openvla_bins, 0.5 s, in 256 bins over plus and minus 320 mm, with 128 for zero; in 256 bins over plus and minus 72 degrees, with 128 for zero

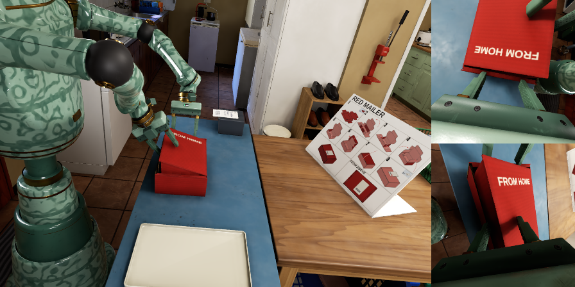R -164 11 999, 43 68 60, 90 -40 -19, 57. L -120 -37 1129, -9 100 3, -99 -8 -7, 71. Base. Camera 628, 12 -86 -50

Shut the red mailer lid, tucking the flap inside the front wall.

122 128 128 124 113 157 179 128 128 128 128 128 128 164 128 128 128
